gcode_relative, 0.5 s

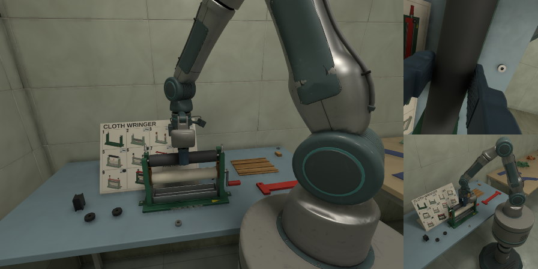R 292 338 179, -1 0 -100, -97 -23 1, 43. Base. Camera -294 220 481, 94 8 -33, 8 -100 -2

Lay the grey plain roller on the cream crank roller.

G91 G1 X1.8 Y-0.8 Z-9.7 A-0.4 B-0.2 C0.0 S33.2
